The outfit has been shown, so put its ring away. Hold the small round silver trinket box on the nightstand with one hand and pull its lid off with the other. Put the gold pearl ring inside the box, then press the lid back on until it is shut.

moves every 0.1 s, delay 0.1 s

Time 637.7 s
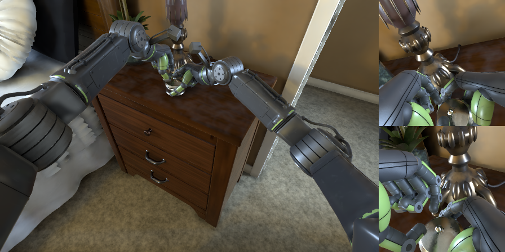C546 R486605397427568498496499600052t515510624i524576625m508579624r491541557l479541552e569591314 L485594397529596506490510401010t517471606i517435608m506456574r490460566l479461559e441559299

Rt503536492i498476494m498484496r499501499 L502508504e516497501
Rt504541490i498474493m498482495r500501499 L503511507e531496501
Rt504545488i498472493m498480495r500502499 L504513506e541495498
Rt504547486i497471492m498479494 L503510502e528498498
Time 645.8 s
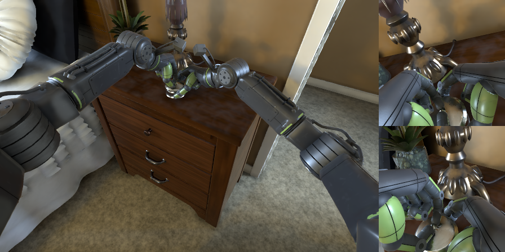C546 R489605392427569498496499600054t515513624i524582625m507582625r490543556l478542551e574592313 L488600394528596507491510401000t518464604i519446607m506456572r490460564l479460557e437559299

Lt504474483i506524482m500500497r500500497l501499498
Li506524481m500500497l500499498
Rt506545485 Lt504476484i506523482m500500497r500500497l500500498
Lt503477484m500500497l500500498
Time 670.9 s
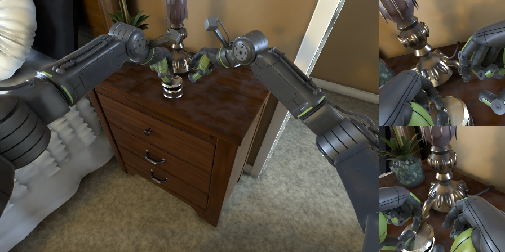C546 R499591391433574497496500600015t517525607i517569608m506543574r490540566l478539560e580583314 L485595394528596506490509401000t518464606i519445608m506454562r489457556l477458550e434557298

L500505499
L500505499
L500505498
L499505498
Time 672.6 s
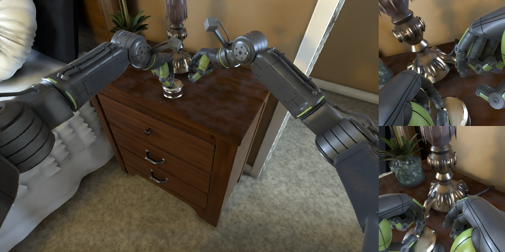C546 R499591392433574497496500600015t517525607i517569608m506543574r490540566l478539560e580583315 L485599394528596506490509401000t518463605i519444608m506454562r489457556l477458550e434559298

L499491499e501493500
L500490498t503477482i506525480l501500500e501493501
Lt502481486i505522484m500500498r500499498l500500499e501496501
L499496498t502484489i504518487
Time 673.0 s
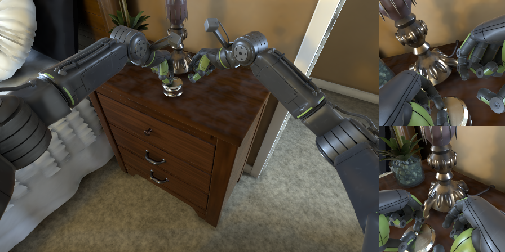C546 R499591391433574497496500600015t517525607i517569608m506543574r490540566l478539560e580583314 L485597393528596506490509401000t518463606i519445608m506454562r489457555l478458550e434557298

L499497499t501488492i503514490
Lm500500501r500500501l501500500
hold
hold
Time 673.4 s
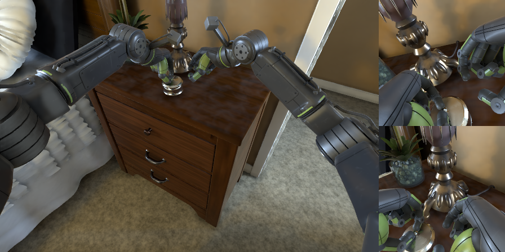C547 R499591391433574497496500600015t517525607i517569608m506543574r490540566l478539560e580583314 L485596394528596506490509401000t518463606i519445608m506454561r490456555l477458550e434556298

hold
L499502498
L499505498
L499505499
L499503499
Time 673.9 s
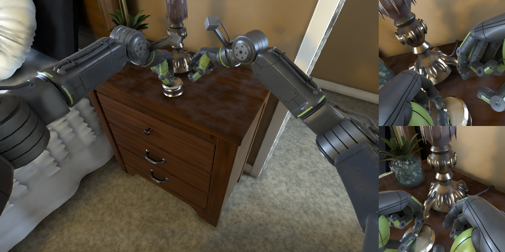C546 R499591391433574497496500600015t517525607i517569608m506543574r490540566l478539560e580583314 L485598393528596506490509401000t518463606i519445608m506454562r490456555l478458550e434557298

hold
hold
R501497497 Lt501490494i502510493l500500501
R503496495 Lt500497498i500504498
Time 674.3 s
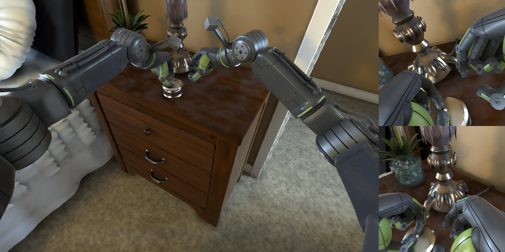C546 R499591391433574497496500600015t517525607i517569608m506543574r490540566l478539560e581583314 L485598394528596506490509401000t518463606i519445608m506454562r490456555l478458550e434557298

R506494492 Lt500501500i500499500l500500499
R507493490 L500499498t500503500i500497500l500500499
R508492490 L500497498t500505500i500494500
R508492489 L500494499t500510501i499487500m500501505r500502503l500501501
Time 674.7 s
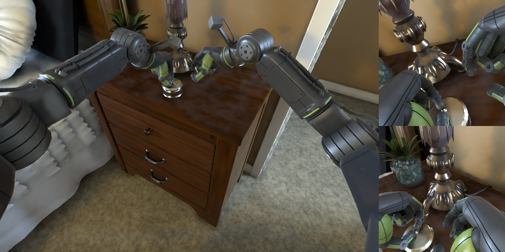C546 R502589388433574497496500600015t517525607i517569608m506543574r490540566l478539560e585583313 L485598393528596506490509401002t518465605i519443608m506454562r490456555l477458549e434557298

R508492489 L499490499t500507502i499490500m500502507r501504505l502503505
R508492489 L499488498t500504501i499495500m500500507r500501504l501502505
R509492488 L499485497t499501500m500500506r500501506l501501506
R508492488 L497482495m500501505
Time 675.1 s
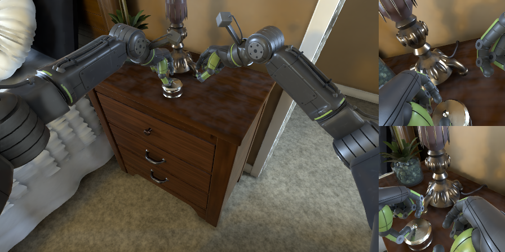C546 R505586384433574497496500600015t517525607i517569608m506543574r490540566l478539560e588583311 L485595394528596506490509401014t518473607i518433608m506456568r490459560l478460553e434556298

R507492490 L491478489m500501504r500501505l500500503
R506493491e509495496 L484476483r500500502
R505494492 L480475477r500500501l500500502
R504495494 L479475475r500500501l501500501
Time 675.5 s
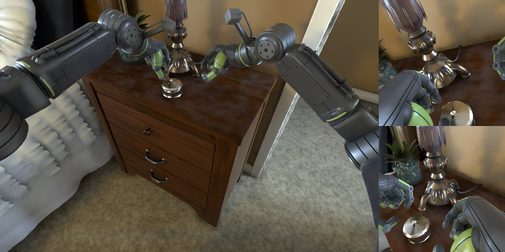C546 R509584380433574497496500600015t517525607i517569608m506543574r490540566l478539560e593581309 L481587389528596506491509401014t517473606i518433608m506457574r490460565l478460558e426552297

R503496496 L481479477l501500501
R502497497 L486483482
L493490490
hold
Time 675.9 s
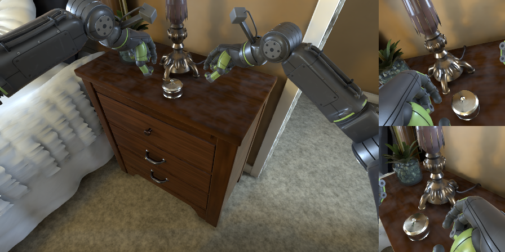C546 R510582378433574497496500600015t517525607i517569608m506543574r490540566l478539560e595581308 L474578380528596507491510401014t517474606i518433608m506456574r490460566l479460559e413548292

L499499499
hold
R499498498
hold
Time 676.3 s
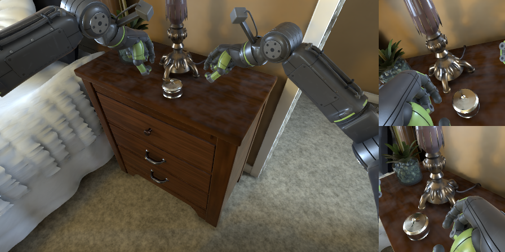C546 R510583378433574497496501600015t517525607i517569608m506543574r490540566l478539560e595581308 L473577379528596506490509401014t517474606i518433608m506456574r490460566l479460559e412547291

hold
hold
hold
hold
